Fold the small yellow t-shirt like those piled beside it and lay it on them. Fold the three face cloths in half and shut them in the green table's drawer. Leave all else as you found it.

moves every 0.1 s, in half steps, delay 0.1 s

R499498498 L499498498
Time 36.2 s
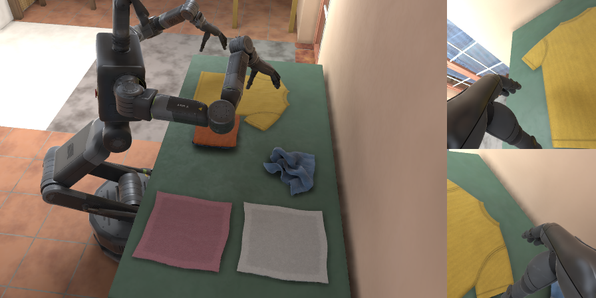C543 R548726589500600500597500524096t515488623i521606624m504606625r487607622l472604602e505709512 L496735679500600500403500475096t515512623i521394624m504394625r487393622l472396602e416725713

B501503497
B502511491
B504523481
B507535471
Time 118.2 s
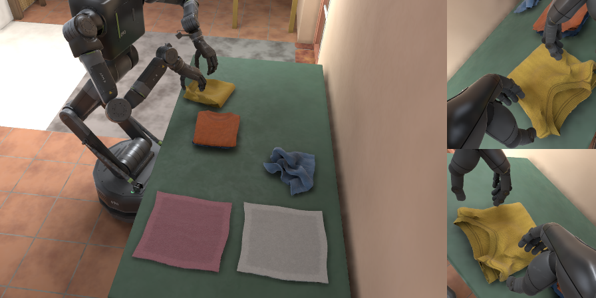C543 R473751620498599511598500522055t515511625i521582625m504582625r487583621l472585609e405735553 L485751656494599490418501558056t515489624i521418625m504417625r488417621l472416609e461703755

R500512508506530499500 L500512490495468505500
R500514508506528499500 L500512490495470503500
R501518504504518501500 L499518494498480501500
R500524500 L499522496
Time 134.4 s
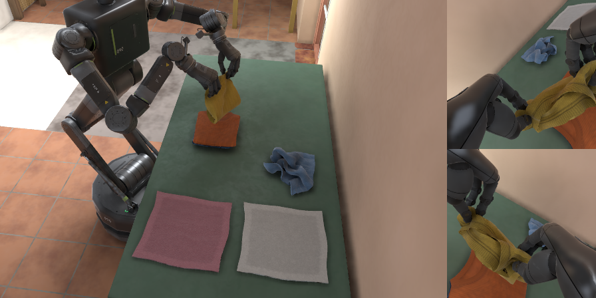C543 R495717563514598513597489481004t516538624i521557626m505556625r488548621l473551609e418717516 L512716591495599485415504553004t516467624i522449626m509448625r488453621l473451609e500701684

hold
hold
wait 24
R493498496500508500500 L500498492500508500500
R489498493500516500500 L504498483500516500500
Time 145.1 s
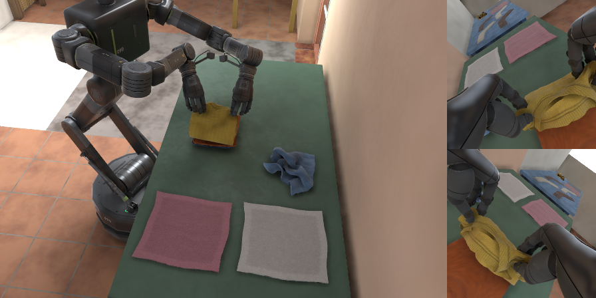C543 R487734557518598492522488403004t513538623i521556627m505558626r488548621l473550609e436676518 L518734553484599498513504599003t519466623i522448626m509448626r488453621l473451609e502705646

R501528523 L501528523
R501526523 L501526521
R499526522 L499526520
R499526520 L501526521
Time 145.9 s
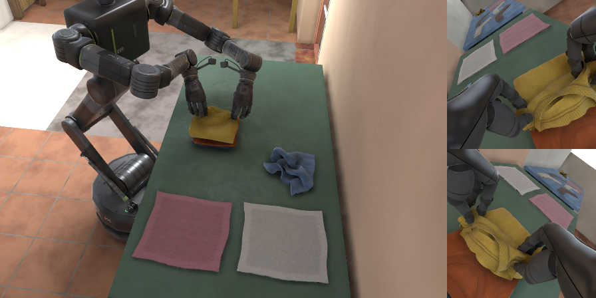C543 R488746566518598492522488403004t513538624i521556627m505558626r488548621l473550609e441684527 L520746562484599498513504599003t519466623i522448626m509448626r488453621l473451609e500711655

hold
L496496499
hold
hold
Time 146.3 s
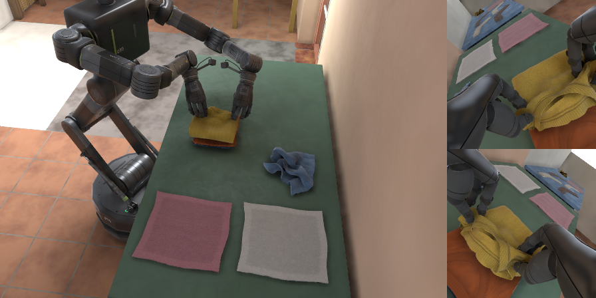C543 R488747567518598492522488403004t513538624i521556627m505558626r488548621l473550609e441684527 L520747563484599498514504599003t519466623i522448626m509448626r488453621l473451609e500711655

hold
hold
R499506504 L497506503
R498514508e500520508 L498514510502500500500
R499520512e500530510 L499518512
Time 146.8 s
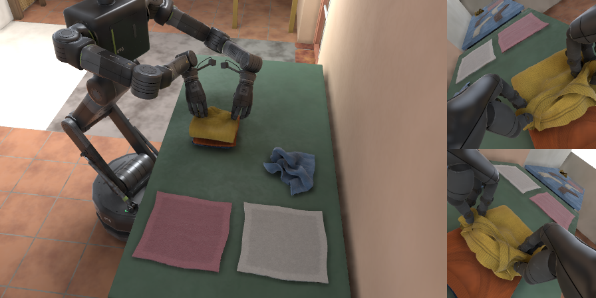C543 R488748567518598492522488403004t513538624i521556627m505558626r488548621l473550609e441685528 L520748563484599499514504599003t519466623i521448626m509448626r488453621l473451609e499712656

R499518512e498532510 L499516512
R498516508e498528508 L498516510
R497514505e495526505 L499514506
R499514504e495526505 L499514504
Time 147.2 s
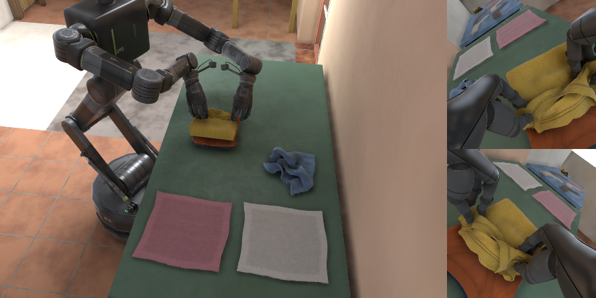C543 R488751569518598492522488403004t513538623i521556627m505558626r488548621l473550609e441690529 L520751566484599499514504599003t519466623i522448626m509448626r488453621l473451609e499713657

R499512504e495524505 L499510504
R498508501e497516503 L497508503
Re498508500
hold
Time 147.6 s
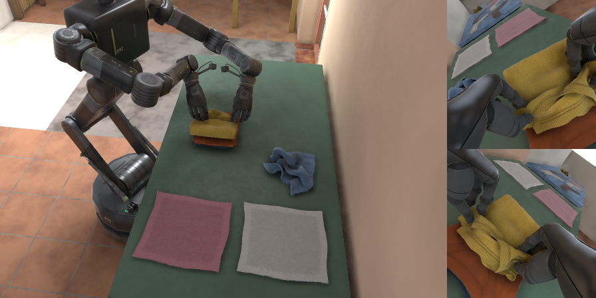C543 R488754570518598492522488403004t513538624i521556627m505558626r488548621l473550609e440694530 L520753566484599499514504599003t519466623i522448626m509448626r488453621l473451609e498714658

hold
R498498500
hold
R498498501t507536481i498478489m500490494r500501499l498504501 L498498501t501465482i497522490m496509494r499495501l498496501
R499500504t503509496i500500498m499507499r499512501l497518502e497512503 L499498504t498490496i499500498m496493499r499481502l496485503
R499500506t502480501i499516499m499517499r499530502l499532501e497518505 L499498506t496517501i500474501m498474500r499471502l498471501
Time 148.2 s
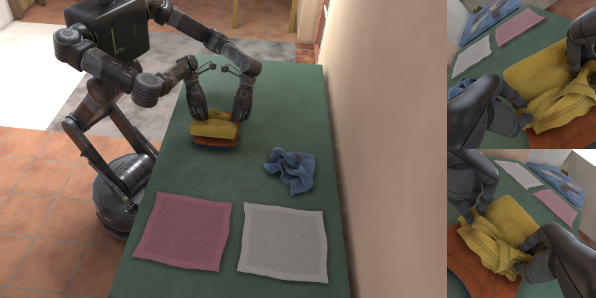C543 R489754570518598492522488403005t514539623i522558627m505560626r487552621l471555611e440695530 L520754567484599499514503599004t519465623i522446627m506446625r487447622l470446611e498714658

R499500506t501471501i498522499m499522499r500532500e497520505 L499498506t496525501i499472500m498473500r500473500l501473500
R499498506500500500500t501466501i499526498m500520500r501524499e497518505 L499500506t497530501i499476498m499478500r501485499l502482498
R499498506t500483500i499521498m500511500l502508498e496518507 L499498506t499516500i499481495m499489499r501490498l502489498
R499498506t500495500i500514498r500503500e498512508 L499498506t500504500i500490497m500496500r501494499l502494498
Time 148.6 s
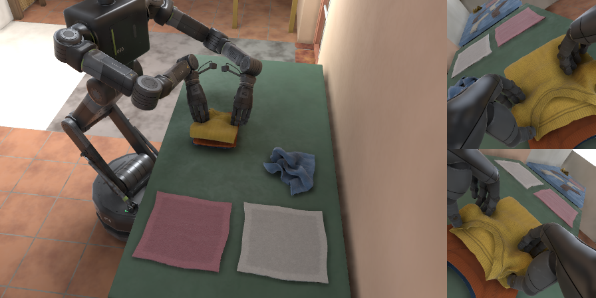C543 R489754572518598492522489403056t515510624i521582625m504582625r488583622l471582611e439698531 L520754568484599499514503599056t515490624i521419626m504419626r487422623l471419610e498714659

R499498506500500500500t500502500 L499498506t500498500i500498500
R499500506 L499498506i500504502
R498500508i500500501 L499498506
R498500508i500498501 L499498506
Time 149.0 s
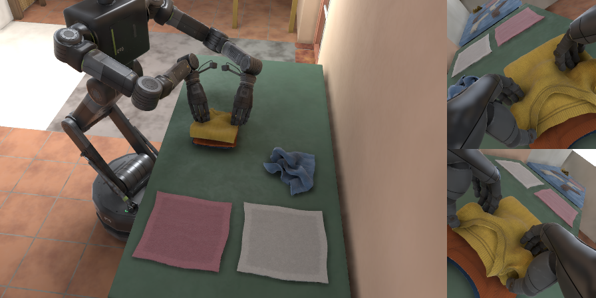C543 R489754573517598492522489403062t515510624i520591624m504584625r487584622l472586609e439700533 L520754569484599499514503599059t515490624i521415625m504417626r488417622l473414609e498714661

R499498506i500496501 L499498506
R499498506t500503500r500497500l500498500 L499498506
R499498506t500507500i500495501m500498500r500496500l500496500 L499498506
R499500506t500512500i500493501m500497500 L499498506
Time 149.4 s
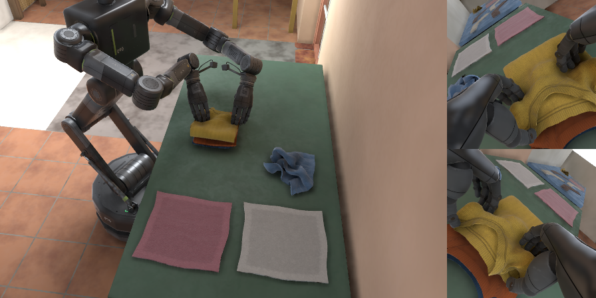C543 R489754574517598492522489403059t515511624i520588625m504584625r487583622l473585609e439700534 L521754570484599499514503599059t515490624i520416625m504417626r488417622l473414609e498714662

R499498506t500509499r500497500l500497500 L499498506
R499498506t500505500m500497500r500497500l500497500 L499498506
R500498508i501497500m500496500r500495500l500495500 L499498506
Rt500499500m500496500r500495500 L499498506
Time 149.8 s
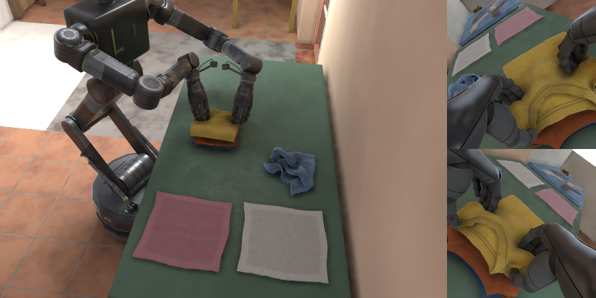C543 R489754576517598492522489403045t515521624i520581626m504581625r487579622l472580609e440700535 L521754572484599499514503599059t515490624i520416625m504417626r488417622l473414609e498714663

R499500506r500496500l500496500 L499498506
R499498506i500498500m500497500r500497500l500497500 L499498506i501501500
hold
hold
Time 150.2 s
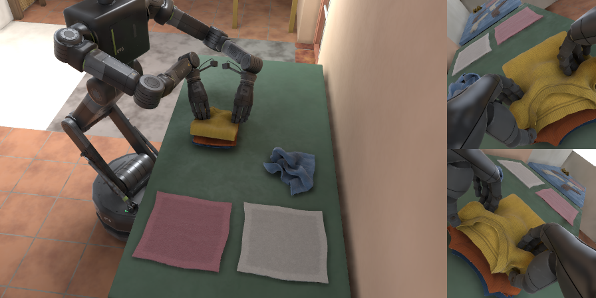C543 R490754577517598492522489403042t515520624i521579626m504576625r487573622l472575609e440701537 L521754573484599499514503599059t515490624i521416625m504417626r488417622l473414609e498714664

Rr500499500 Li500501500
Rl500499500
Rr500499500 Li500502500
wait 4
R497496503e505492503 L497496503
R498494508e507486506 L498492510
R497490512e508486508 L499492512i499500500
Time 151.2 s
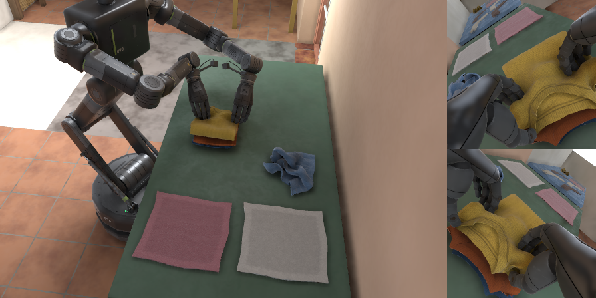C543 R490754577518598492522489403042t515520624i521579626m504576625r487572622l472574609e441699537 L521754573484599499514503599058t515490624i521417625m504417626r488417622l473414609e498714665

R497488512500498500500t500493501i500502500m500505500r500509500l500509500e507486506 L499488512
R498476510t500490501i500505500m500508500r500512500l500512500e511474505 L496478507
R499462506e514458503 L499460506
R499454506m500503500e516450504 L499452506i501500500
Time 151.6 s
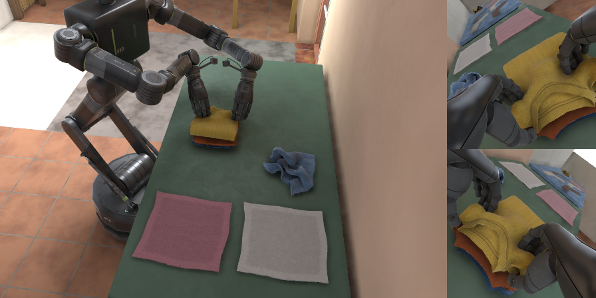C543 R490751580518598492523489403054t515513625i521582626m504582625r487581622l472584610e443694538 L521751575484599499514504599058t515490624i520417625m504417626r488417622l473414609e499712667

R499452506e514448503 L498450508
R498446501500498500500e511450499 L497446503500498500500
R498436493500496500500e505444487 L500436500500496500500
R499434489500494500500e502442482 L499432496500494500500
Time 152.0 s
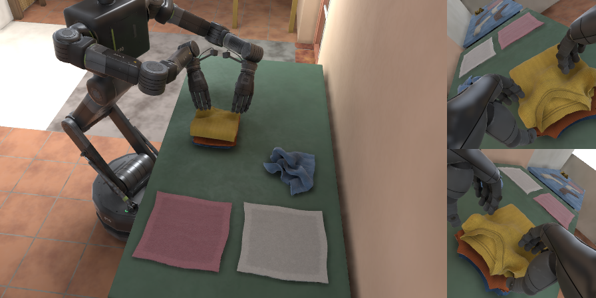C543 R490742581518598492523488403058t515510625i521583626m504583625r487584622l472586609e445686538 L521742577484599499513503599058t515490624i521417625m504417626r488417622l473414609e500709668

R499432487500492500500e500442484 L499432496500494500500e514470501
R499432489500492500500e498446485 L499432498500494500500e514468501
R498436491500494500500e496450484 L498436500500494500500
R497458495e498468493 L496458499
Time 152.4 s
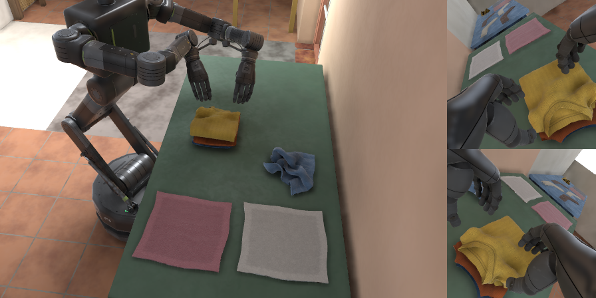C543 R490729578518598493528488405058t515510625i521583626m504583625r487584622l472586609e445675534 L522729576484599498509504600058t515490624i521417625m504417626r488417622l473414609e503704668

L496482499500498500500
R499496498
hold
hold
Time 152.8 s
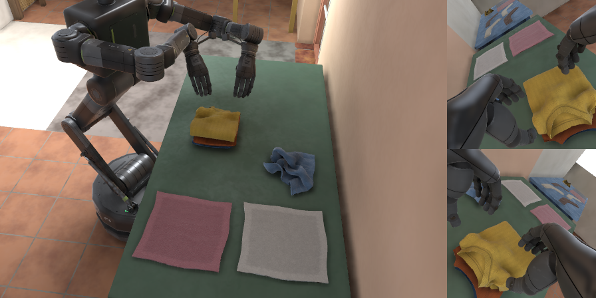C543 R490724578518598494529489405058t515510625i521583626m504583625r487584622l472586609e445671533 L522724576484599498507504600058t515490624i521417625m504417626r488417622l473414609e504701668

hold
R481500475502492500500t500503500i500498500m500497500r500497500l500498500 L488500505500490498500t500497500i500503500m500503500r500503500l500504500
R467500449503484503500t500508500i500492500m500495500r500492500l500493500e469478435 L481500512501480496500t500495500i500505500m500505500r500505500l500506500
R457500432503480505500t500510500i500490500m500495500r500495500l500490500e457450424 L475502517503474497500t500495500m500505500l500506500
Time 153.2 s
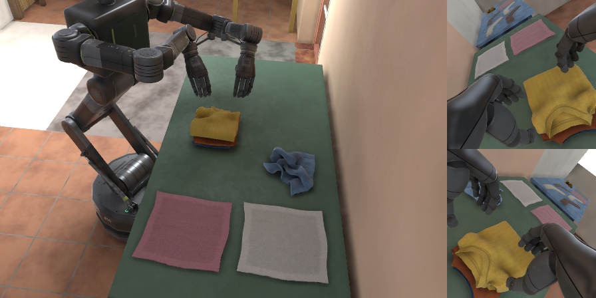C543 R488724575518598495532489406055t515511625i521582626m504582625r487582622l472584610e444671531 L521724577485599497503503600055t515489624i521419625m504418626r488418622l473417609e504702668

R457500434503482505500t500504500i500495500m500495500r500495500l500497500e453436431 L475500517503474497500t500495500i500505500m500505500r500505500l500506500
R459500434503482505500t500504500i500496500m500495500r500496500l500497500e448450434 L477500519503474497500t500496500i500505500m500506500r500505500
R460500437503482505500t500503499i500496499m500498500 L479502519503474497500t500496500
R460502437501480506500t500512497i500492498m500497499 L477502517503474497500t500496500
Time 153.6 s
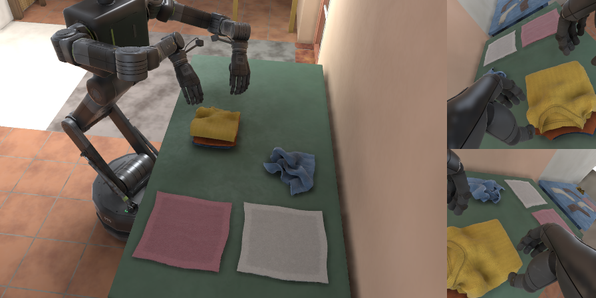C543 R480724562515599499545492411041t515519625i521574626m504575625r487575622l472578610e434661516 L517724581488599496485502599043t515483624i521425625m504425626r488424622l473424609e502702676

R460504437501480506500t500501500i500500499m500498500 L476502515505474497500t501493499i500504499m500502499r500501500
R469504451501482504500i500503500 L474502512503474497500t500499500i500501500m499500500
R475504467501482504500i500504501 L471504509503472497500t500500501
R481506479499482504500 L469508509503472497500m500499500
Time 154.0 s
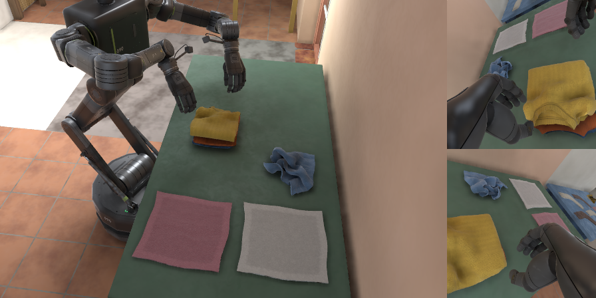C543 R473726550511599502558495419036t515521625i521573625m504573625r487574622l472576610e419659501 L511725584491600496464500593037t515479624i521427625m504427625r488426622l473424609e500702682

R482506479497482505500 L469508507503472497500
R481508479497482505500 L469508507503470497500
R481506477499484504500 L468506504503470497500t500500499
R479506476499484504500 L468506506503470497500
